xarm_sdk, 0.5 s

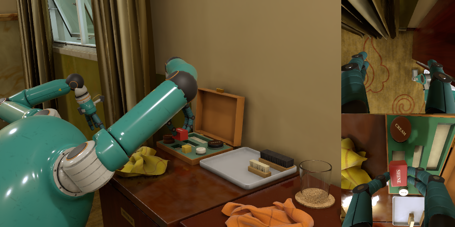R 535 44 90, 0 0 -100, 99 11 0, 31, tips 0 -23 145, 12 25 146, -12 25 146. L 358 422 42, 33 0 -94, 1 -100 0, 126, tips 0 75 145, 12 -74 147, -12 -74 147. Base. Camera -139 -1131 520, 46 85 -26, 87 -50 -7
right.set_servo_cartesian([535.5, 43.7, 90.3, -179.9, 0.0, 96.2])
right.set_gripper_position(209)
right.move_thumb(0.0, -23.4, 145.0)
right.move_index(11.5, 24.7, 146.3)
right.move_middle(-11.5, 24.7, 146.2)
left.set_servo_cartesian([358.3, 421.5, 41.6, -180.0, -19.5, 0.6])
left.set_gripper_position(850)
left.move_thumb(0.0, 75.1, 145.4)
left.move_index(11.5, -74.1, 146.5)
left.move_middle(-11.5, -74.1, 146.5)
base.move(0.0, 0.0, 0.0)

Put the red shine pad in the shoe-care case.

right.set_servo_cartesian([533.5, 62.0, 64.9, -179.9, 0.0, 91.4])
right.set_gripper_position(110)
right.move_thumb(0.0, -12.1, 141.0)
right.move_index(11.5, 15.7, 144.0)
right.move_middle(-11.5, 14.9, 143.5)
left.set_servo_cartesian([358.4, 421.4, 41.6, -180.0, -19.5, 0.6])
